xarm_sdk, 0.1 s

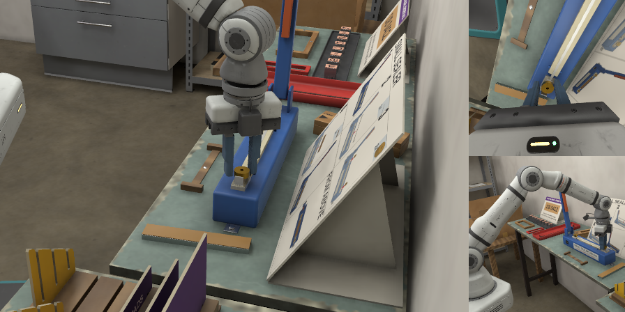R 616 -303 88, 0 1 -100, 98 19 0, 30. Base. Camera 506 -1198 592, 10 88 -47, 100 -9 4
arm.set_servo_cartesian([616.3, -303.3, 87.9, -180.0, -0.3, 100.7])
arm.set_gripper_position(228)
base.move(0.0, 0.0, 0.0)

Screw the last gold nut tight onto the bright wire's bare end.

arm.set_servo_cartesian([616.5, -303.3, 87.7, -180.0, -0.3, 108.7])
arm.set_gripper_position(151)
